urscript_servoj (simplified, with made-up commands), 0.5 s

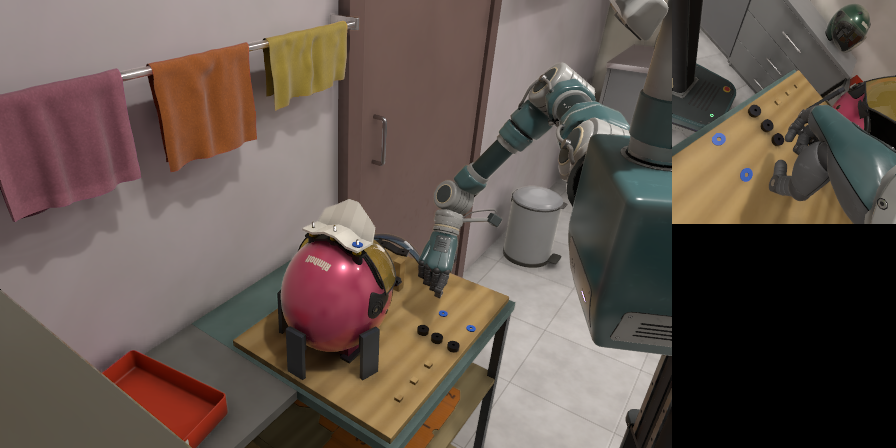R joints 19 93 -73 94 149 -42 -124, 262 -418 867, 1 0 -100, 20 98 0, 16, tips 17 25 107, 17 69 108, 6 44 74, -10 40 65, -22 39 58. Torso joints 823. Base. Camera 308 642 1639, 17 -85 -50, -98 -19 0
servoj([0.3314, 1.6239, -1.2793, 1.6436, 2.5937, -0.7391, -2.1728])
rq_move(212)
set_thumb([0.017, 0.025, 0.107])
set_index([0.017, 0.069, 0.108])
set_middle([0.006, 0.044, 0.074])
set_ring([-0.010, 0.040, 0.065])
set_little([-0.022, 0.039, 0.058])
set_torso([0.823])
set_base([0.000, 0.000, 0.0000])

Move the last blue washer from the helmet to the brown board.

servoj([0.3654, 1.8670, -1.1432, 2.0109, 2.5341, -0.6325, -1.7993])
rq_move(211)
set_ring([-0.010, 0.040, 0.066])
set_little([-0.021, 0.039, 0.059])
set_base([0.000, 0.000, 0.0002])
